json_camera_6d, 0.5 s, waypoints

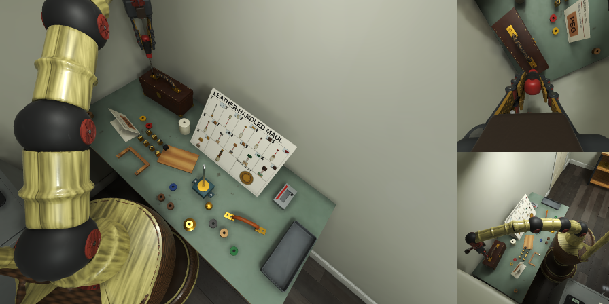R -357 -475 894, -13 49 86, -89 34 -32, 31. Base. Camera 886, 12 -49 -87
{"arm": {"position": [-0.357, -0.475, 0.894], "rotation": [0.446, 0.806, -0.389, -0.886, 0.336, -0.320], "gripper": 0.031}, "base": [0.000, 0.000, 0.000]}

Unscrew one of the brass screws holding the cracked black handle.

{"arm": {"position": [-0.361, -0.474, 0.896], "rotation": [0.990, 0.008, 0.140, 0.062, 0.873, -0.483], "gripper": 0.022}, "base": [0.000, 0.000, 0.000]}
